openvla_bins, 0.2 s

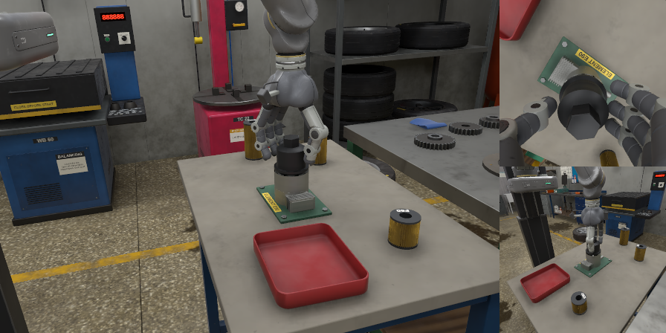R 91 -35 885, 5 93 38, -73 -22 64, 70, tips 0 -48 176, 30 45 178, 0 45 178, -30 45 178. Camera 429, -5 -93 -38

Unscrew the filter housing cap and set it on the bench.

128 128 128 132 204 158 117 128 128 128 128 128 128 128 128 128 128 128 128
